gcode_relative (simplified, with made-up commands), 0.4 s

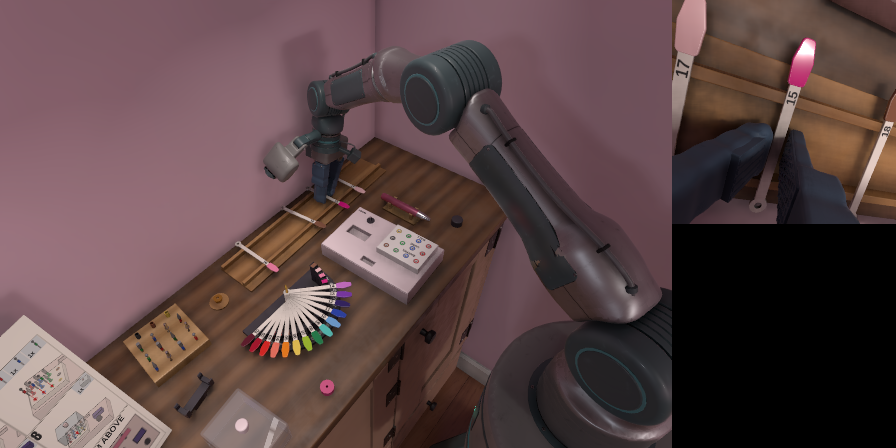R 705 -129 22, -1 22 -97, -8 97 22, 11. Camera 112 413 768, 49 -48 -73, -74 -67 -6

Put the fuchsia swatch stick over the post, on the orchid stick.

G91 G1 X0.0 Y0.1 Z-5.5
